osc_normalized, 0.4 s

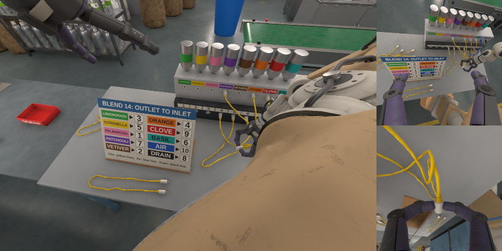R 141 -423 141, 19 32 -93, -86 52 1, 10, tips 0 -14 129, 0 12 129. L 365 -166 554, 11 -57 -82, -83 -51 25, 126, tips 0 75 146, 0 -74 147. Base. Head -45 52. Camera 66 -57 703, 43 -43 -79, -71 -71 0

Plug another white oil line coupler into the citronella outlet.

[0.252, -0.181, 0.142, -0.004, 0.004, -0.758, 1.00, 0.000, 0.014, -0.007, 0.000, -0.014, -0.012, 0.000, 0.000, 0.000, 0.000, 0.000, 0.000, -1.00, 0.000, 0.000, 0.000, 0.000, 0.000, 0.000, 0.000, 0.000, 0.000, 0.000, 0.000]
